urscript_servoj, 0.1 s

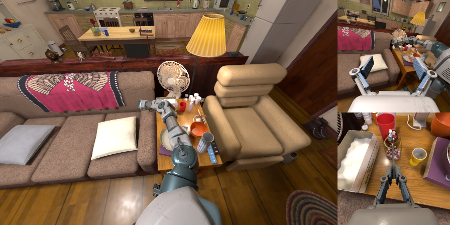R joints 79 61 -112 46 -109 97 136, 332 -733 97, -67 -44 -60, -55 83 0, 8. L joints 57 43 -8 100 -53 78 -26, 476 193 531, 6 -100 -7, -98 -7 17, 96. Torso joints 296. Base. Head -72 50. Camera 63 -76 915, 19 -61 -77, -95 -31 0
servoj([1.3867, 1.0646, -1.9506, 0.8079, -1.9046, 1.6925, 2.3806]) # right
rq_move(235) # right
servoj([0.9885, 0.7503, -0.1429, 1.7504, -0.9269, 1.3664, -0.4460]) # left
rq_move(0) # left
set_torso([0.296])
set_base([0.000, 0.000, 0.0000])
set_head([-1.2590, 0.8741])

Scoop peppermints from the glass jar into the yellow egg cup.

servoj([1.3686, 1.0453, -1.9697, 0.8109, -1.9268, 1.7010, 2.3904]) # right
rq_move(255) # right
set_base([0.000, 0.000, 0.0001])
set_head([-1.2572, 0.8739])
